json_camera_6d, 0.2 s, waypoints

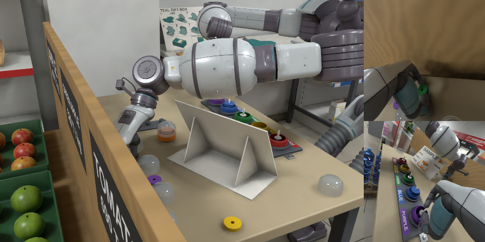R 120 -94 1226, -4 94 33, -27 31 -91, 7, tips 24 38 133, 27 76 135, 9 56 85. L -150 126 850, -3 92 39, 43 -34 84, 16, tips 25 -32 133, 26 -82 135, 9 -54 88. Base. Camera 477, 1 -90 -43
{"right": {"position": [0.120, -0.094, 1.226], "rotation": [0.963, 0.126, -0.239, -0.267, 0.310, -0.912], "gripper": 0.007, "thumb": [0.024, 0.038, 0.133], "index": [0.027, 0.076, 0.135], "middle": [0.009, 0.056, 0.085]}, "left": {"position": [-0.150, 0.126, 0.850], "rotation": [-0.903, -0.192, 0.384, 0.428, -0.339, 0.838], "gripper": 0.016, "thumb": [0.025, -0.032, 0.133], "index": [0.026, -0.082, 0.135], "middle": [0.009, -0.054, 0.088]}, "base": [0.000, 0.000, 0.000]}

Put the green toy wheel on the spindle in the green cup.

{"right": {"position": [0.120, -0.103, 1.222], "rotation": [0.963, 0.126, -0.239, -0.267, 0.310, -0.913], "gripper": 0.005, "thumb": [0.024, 0.040, 0.133], "index": [0.026, 0.077, 0.135], "middle": [0.009, 0.055, 0.090]}, "left": {"position": [-0.150, 0.125, 0.850], "rotation": [-0.902, -0.194, 0.385, 0.430, -0.341, 0.836], "gripper": 0.001, "thumb": [0.026, -0.045, 0.129], "index": [0.028, -0.069, 0.129], "middle": [0.009, -0.054, 0.085]}, "base": [0.000, 0.000, 0.000]}
